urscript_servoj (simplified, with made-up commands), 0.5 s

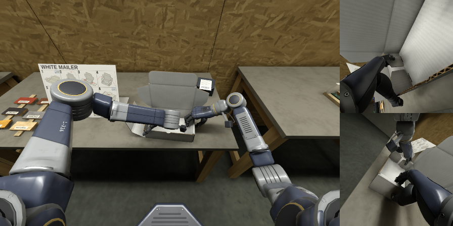R joints 37 43 -46 76 78 -87 -66, 513 -123 51, 3 22 -97, 15 96 22, 27, tips 15 33 124, 23 75 126, 6 75 125, -10 40 65, -21 39 59. L joints 8 88 -114 87 49 -95 74, 510 115 53, -5 62 -78, -100 -2 5, 96, tips 1 12 120, 28 -122 115, -2 -120 118, -14 -117 116, -28 -114 95. Torso joints 535. Base. Head 0 48. Camera 111 -1 594, 67 0 -74, 0 -100 0
right: servoj([0.6502, 0.7517, -0.8107, 1.3325, 1.3550, -1.5195, -1.1437])
right: rq_move(183)
right: set_thumb([0.015, 0.033, 0.124])
right: set_index([0.023, 0.075, 0.126])
right: set_middle([0.006, 0.075, 0.125])
right: set_ring([-0.010, 0.040, 0.065])
right: set_little([-0.021, 0.039, 0.059])
left: servoj([0.1364, 1.5410, -1.9960, 1.5146, 0.8569, -1.6634, 1.2888])
left: rq_move(0)
left: set_thumb([0.001, 0.012, 0.120])
left: set_index([0.028, -0.122, 0.115])
left: set_middle([-0.002, -0.120, 0.118])
left: set_ring([-0.014, -0.117, 0.116])
left: set_little([-0.028, -0.114, 0.095])
set_torso([0.535])
set_base([0.000, 0.000, 0.0000])
set_head([0.0003, 0.8362])

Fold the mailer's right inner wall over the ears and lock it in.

right: servoj([0.6494, 0.7582, -0.8181, 1.3382, 1.3393, -1.5275, -1.1226])
right: rq_move(245)
right: set_thumb([0.017, 0.052, 0.118])
right: set_index([0.022, 0.064, 0.124])
right: set_middle([0.006, 0.065, 0.122])
right: set_ring([-0.010, 0.040, 0.064])
right: set_little([-0.021, 0.039, 0.057])
left: servoj([0.1324, 1.5366, -1.9981, 1.5048, 0.8637, -1.6626, 1.2793])
left: rq_move(1)
left: set_thumb([0.002, 0.009, 0.120])
left: set_index([0.023, -0.118, 0.117])
left: set_middle([0.002, -0.120, 0.119])
left: set_ring([-0.013, -0.118, 0.115])
left: set_little([-0.028, -0.115, 0.095])
set_base([0.000, 0.000, -0.0005])
